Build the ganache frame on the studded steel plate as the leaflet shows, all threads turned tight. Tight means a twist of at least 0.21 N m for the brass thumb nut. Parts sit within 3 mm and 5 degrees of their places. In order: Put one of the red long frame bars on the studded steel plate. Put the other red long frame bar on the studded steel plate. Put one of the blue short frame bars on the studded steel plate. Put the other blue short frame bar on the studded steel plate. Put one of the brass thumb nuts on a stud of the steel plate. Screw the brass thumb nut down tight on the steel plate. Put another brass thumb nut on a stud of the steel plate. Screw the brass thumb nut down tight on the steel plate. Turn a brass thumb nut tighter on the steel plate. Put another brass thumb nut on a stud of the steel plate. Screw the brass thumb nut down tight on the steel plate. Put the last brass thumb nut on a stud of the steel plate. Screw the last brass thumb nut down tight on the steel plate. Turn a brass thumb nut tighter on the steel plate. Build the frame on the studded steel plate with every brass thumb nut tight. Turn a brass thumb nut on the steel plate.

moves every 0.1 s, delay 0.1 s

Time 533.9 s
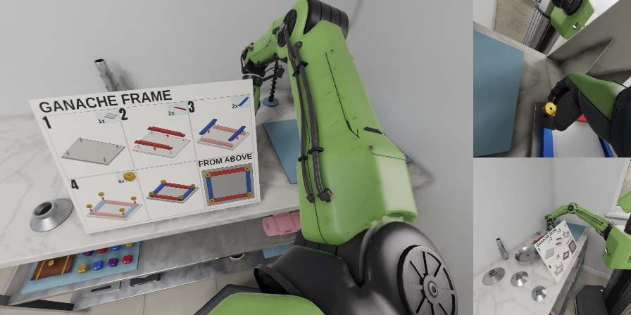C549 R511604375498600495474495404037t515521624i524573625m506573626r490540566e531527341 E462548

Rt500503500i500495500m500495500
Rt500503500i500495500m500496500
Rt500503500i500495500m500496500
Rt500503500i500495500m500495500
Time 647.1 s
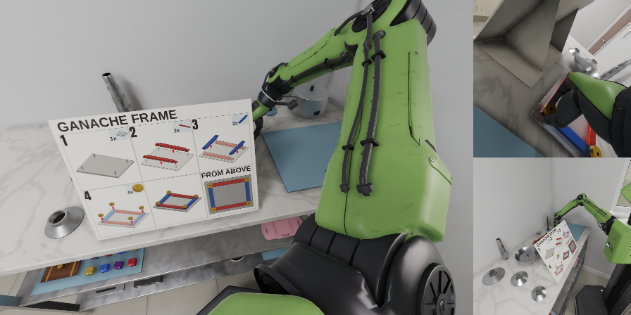C549 R511615375500600500405500468013t514527625i515564626m507545570r490541562e559524335 E462548

Rt497517497i505484495
Rt498518497i503484495
Rt500518498i501483496
Rt502517498
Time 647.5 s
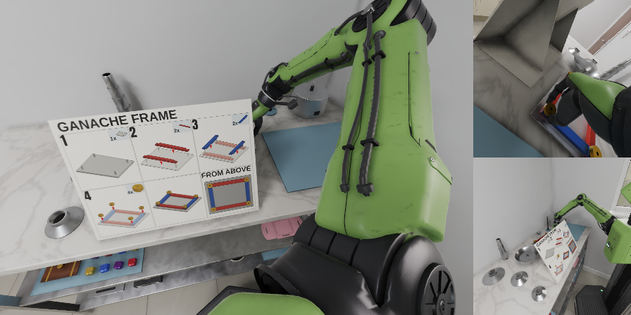C549 R511615375500600500405500468008t505530625i525562626m507545570r490541562e559524335 E462548

Rt497503500i503497500
Rt496500500i505500499
Rt496498500i505502499
Rt500496500i501504500
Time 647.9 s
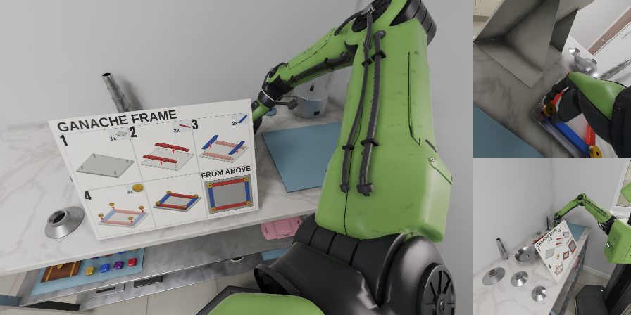C549 R511615375500600500405500468004t499533625i530559626m507545570r490541562e559524335 E462548

Rt507492500i493507500
Rt514491500i486508500
Rt516493500i484506500
Rt512499499i490501500
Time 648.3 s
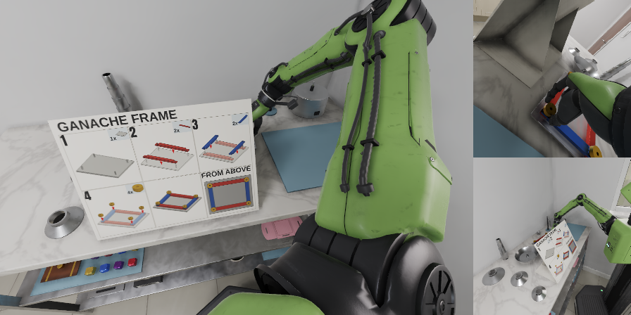C549 R511615375500600500405500468014t505526625i525566626m507545570r490541562e559524335 E462548

Rt506507499i496492499
Rt502514497i500486497
Rt501515497i502485497
Rt497514497i502486496
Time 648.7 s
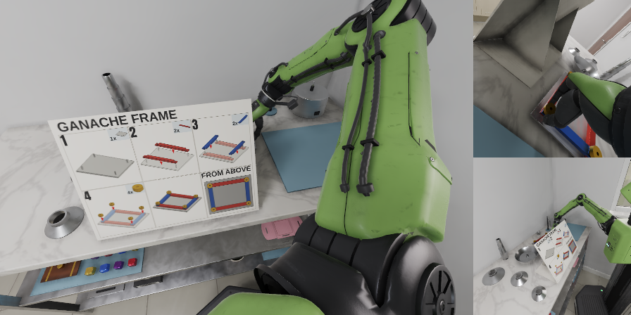C549 R511615375500600500405500468014t516526625i515565626m507545570r490541562e559524335 E462548

Ri503486496
Rt497515497i504486496
Rt497516497i505486496
Rt497517497i505485496
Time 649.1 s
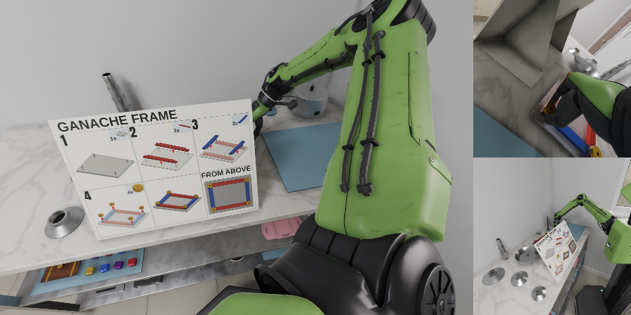C549 R511615375500600500405500468012t512527625i518564626m507545570r490541562e559524335 E462548

Rt497518497i503484495
Ri502483495
Rt501518498
Rt503517498i498484496
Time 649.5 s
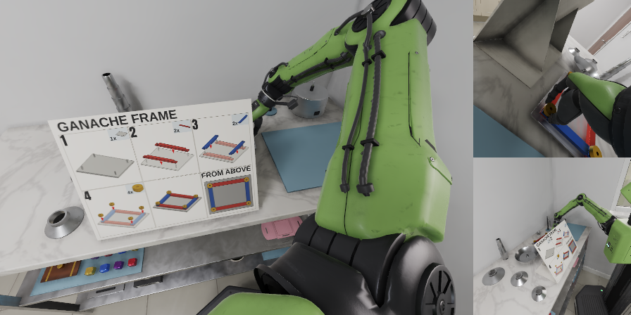C549 R511615375500600500405500468007t504531625i527561626m507545570r490541562e559524335 E462548

Rt503509500i499491498
Rt498502500i502498499
Rt495498499i504502499
Rt497497499i501504500
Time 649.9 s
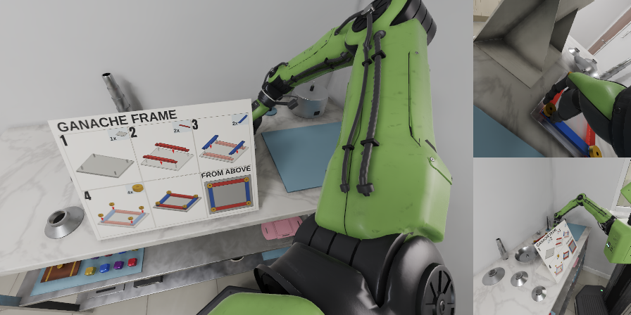C549 R511615375500600500405500468004t500533625i531558626m507545570r490541562e559524335 E462548

Rt504493499i496507500
Rt512491500i489508500
Rt515492500i485507500
Rt499501500i501499500
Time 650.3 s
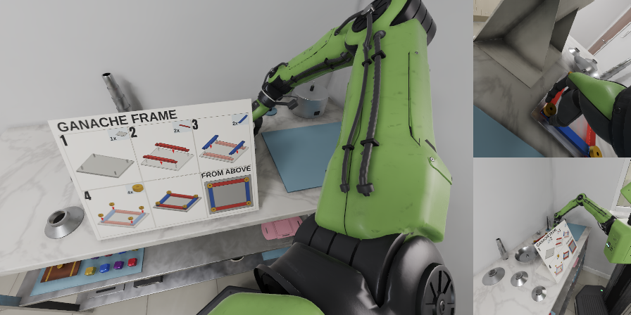C549 R511615375500600500405500468015t506526625i525566626m507545570r490541562e559524335 E462548

Rt502500500i498501500m500499503r500499502
Rt505499500i496502500m499499504r500499504
Rm499499504r500499504
Rt506504500i494501500
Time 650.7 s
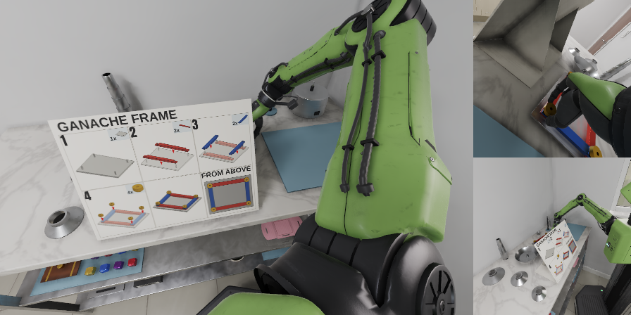C549 R511615375500600500405500468017t512524625i519569626m506544573r490540564e559524335 E462548

Rt502507500i498495500
hold
Rt500501499i500494499
Ri500495499
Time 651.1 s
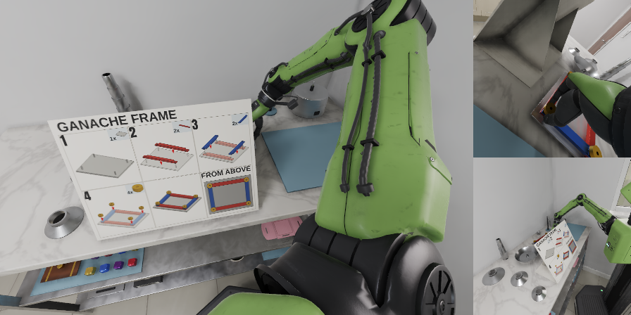C549 R511615375500600500405500468013t515527625i516566626m506543574r490540566e559524335 E462548

Rt500508498i500494498
Rt501513498i501491498m500500497r500500497
Rt501517497i501488497
Rm500500497r500500497
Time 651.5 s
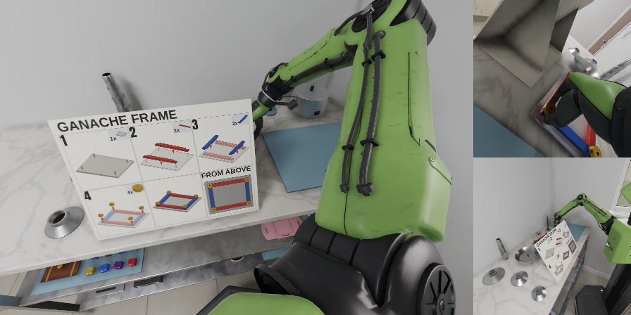C549 R511615375500600500405500468012t515527625i515565625m506544573r490540565e559524335 E462548

Rt501515496m500500497r500500497
Rm500500497
Rm500500497r500500497
hold
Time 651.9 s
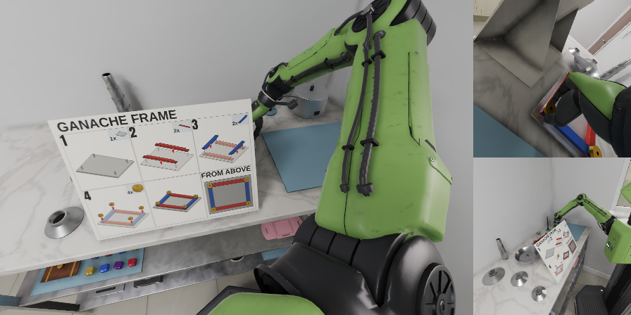C549 R511615375500600500405500468011t515528625i515565626m506544569r490540561e559524335 E462548

Rm500500497r500501497
hold
hold
Rm500500497r500501498
hold
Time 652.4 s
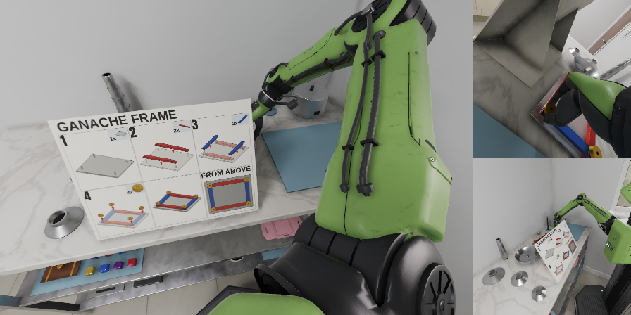C549 R511615375500600500405500468011t515528625i515565626m506544566r490541558e559524335 E462548

hold
Rm500501499r500501499
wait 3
Rt501509498i502491498m500500501r500500501
Rt500498500i500502500m500500502r500499502
Rt500495500i500505500m500500503
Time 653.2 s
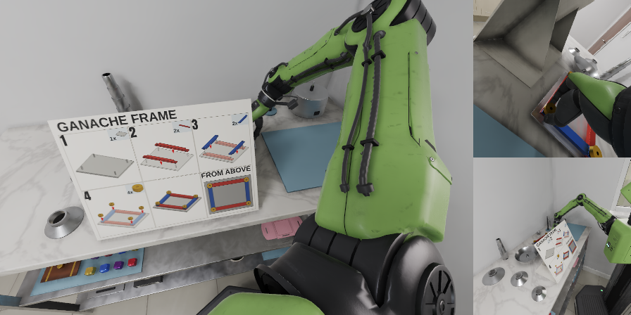C549 R511615375500600500405500468012t515527625i515565626m506545563r490543556e559524335 E462548

Rr500499502
Rm500500503r500500502
Rr500500502
Rr500500502
Rt500504499i500495499m500500501
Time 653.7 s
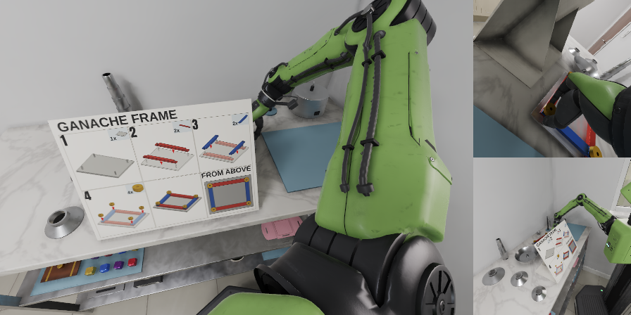C549 R511615375500600500405500468019t515523625i515570626m506545567r490542559e559524335 E462548

Rt501511498i501489498m500500501r500500501
Rt501516497i502484497r500500501
Rt498515497i502485497m500500501
Rm500500501
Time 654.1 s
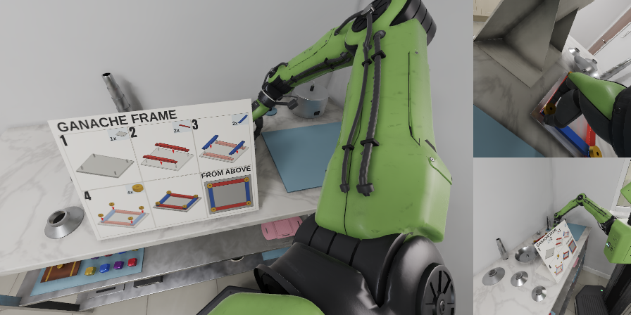C549 R511615375500600500405500468012t515527624i515564625m506544568r490542561e559524335 E462548

Rt497515497i503486496
Rt497516497i504486496m500500501r500500501
Rt497517497i505486496
Rt497517497i504485496
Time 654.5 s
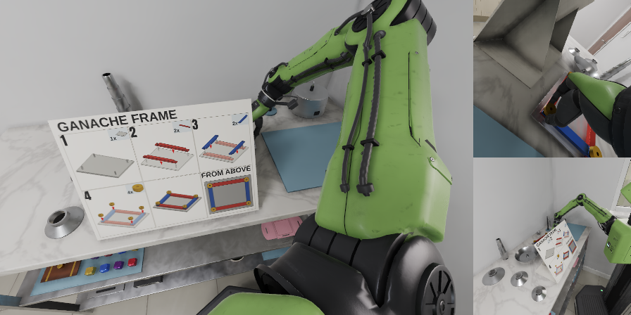C549 R511615375500600500405500468011t510528625i518564626m507544569r490542561e559524335 E462548

Rt498518498i503485496
Rt500518498i501484496
Rt502518498i500484496
Rt497504500i504497500
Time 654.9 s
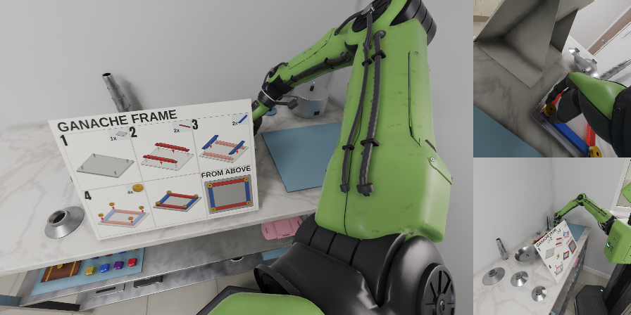C549 R511615375500600500405500468006t503532625i526560626m507544569r490542562e559524335 E462548

Rt496501499i505500499
Rt495499499i504502499
Rt499497500i501504500
Rt505493500i494507500
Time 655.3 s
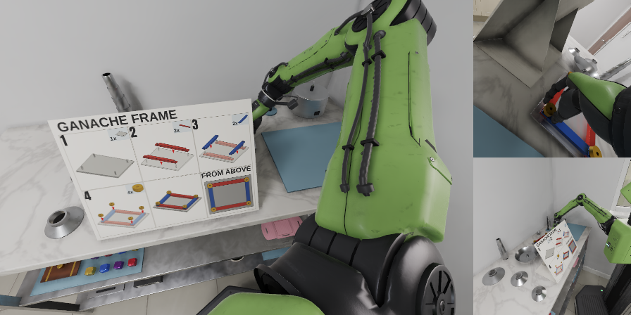C549 R511615375500600500405500468005t497533625i531560625m507544569r490542562e559524335 E462548

Rt513491500i488508500
Rt515493500i485506500
Rt512498500i490501500
Rt506506499i495493499m500500501
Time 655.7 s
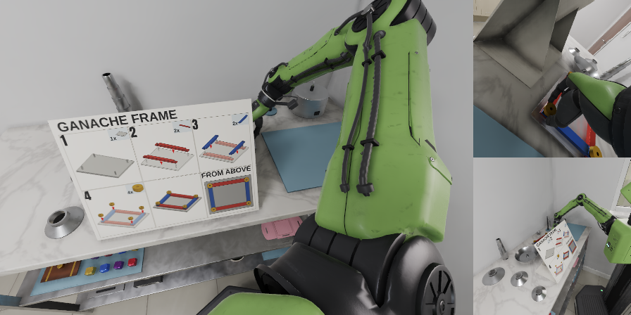C549 R511615375500600500405500468017t511524625i518569626m507544569r490542562e559524335 E462548

Rt503514497i500486497
Rt502516497i501485497
Rt498515497i502486497
Ri503486496
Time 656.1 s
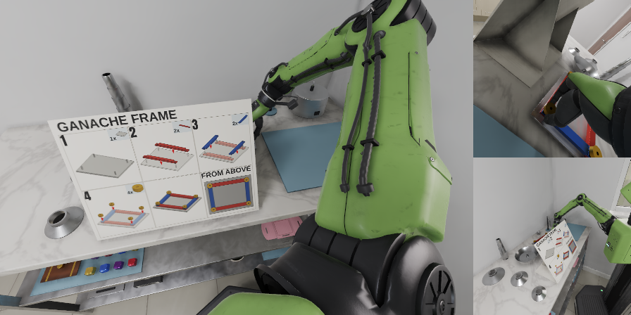C549 R511615375500600500405500468012t514527625i515564626m507544570r490542562e559524335 E462548

Rt498515497i504486496
Rt498516497i505485496
Rt498517497i504485496
Rt499518497i504485496
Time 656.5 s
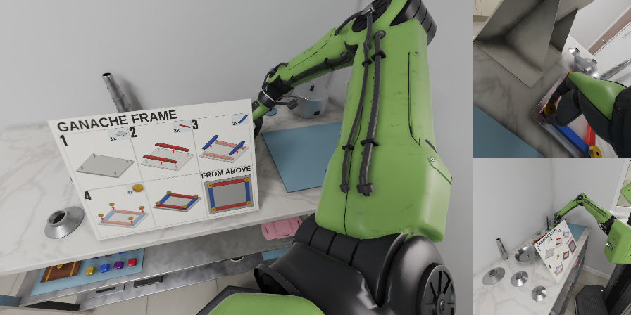C549 R511615375500600500405500468011t508528625i520564626m507544570r490542562e559524335 E462548

Rt501518497i502484495
Rt502518498
Ri498485495
Rt497501500i503499500
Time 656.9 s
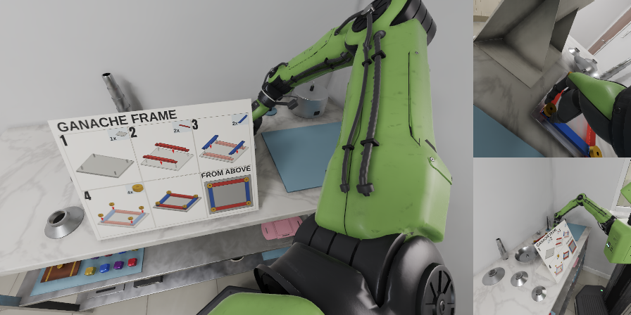C549 R511615375500600500405500468004t502533625i527560626m507544570r490542562e559524335 E462548

Rt496498499i505502500
Rt497497500i503503500
Rt502494500i497506500
Rt509492500i490508500
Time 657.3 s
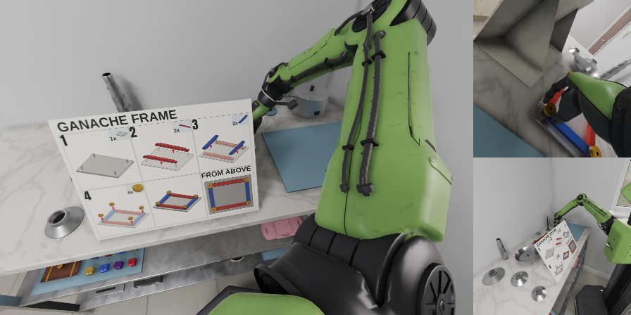C549 R511615375500600500405500468006t498531625i532561626m507544570r490542562e559524335 E462548

Rt515493500i486507500
Rt513496500i487503500
Rt509503499i493496499
Rt504511498i498489498
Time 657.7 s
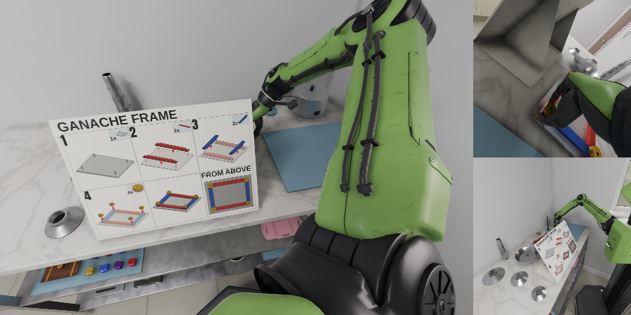C549 R511615375500600500405500468017t513524625i516569626m507544570r490542562e559524335 E462548

Rt502516497i501485497
Rt499515497i502486497
Rt498514497
Rt498515497i504486496
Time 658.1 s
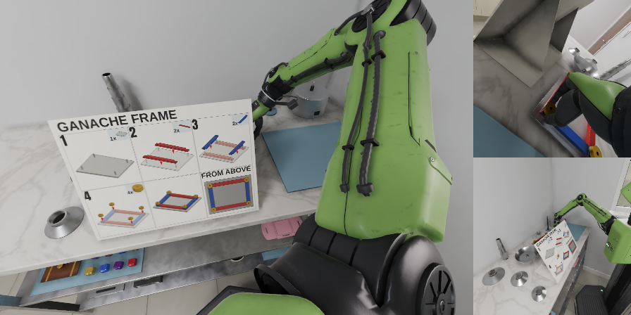C549 R511615375500600500405500468012t513527625i515565626m507544570r490542562e559524335 E462548

Rt498515497i504485496
Rt498516497i504485496
Rt499517497i504485496
Rt500518498i503484496
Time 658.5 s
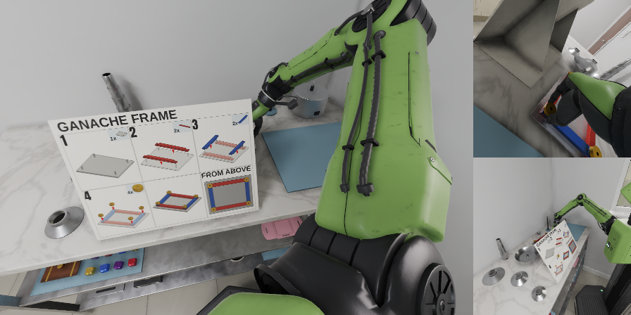C549 R511615375500600500405500468010t507529625i520563626m507544570r490542562e559524335 E462548

Rt502518498i502484496
Rt503517498i499484495
Rt498502500i503498500
Rt497498500i504501500
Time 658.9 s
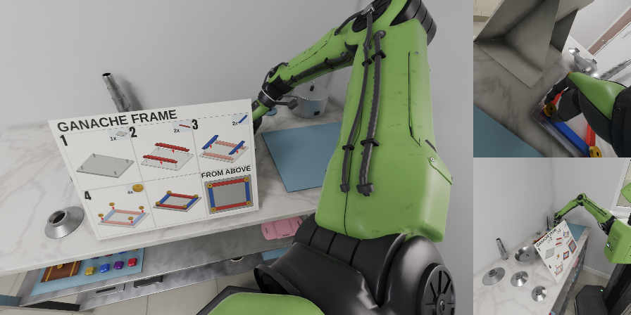C549 R511615375500600500405500468002t500534625i528559626m507544570r490542562e559524335 E462548

Rt497497500i504503500
Rt501495500i500505499
Rt507493500i493507499
Rt514492500i487508500
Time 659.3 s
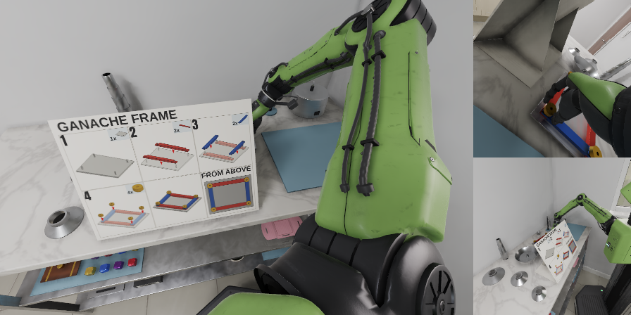C549 R511615375500600500405500468008t498531625i530562626m507544570r490542562e559524335 E462548

Rt515493500i486506500
Rt511499500i491500500
Rt505508499i496491499
Rt502515497i500485497
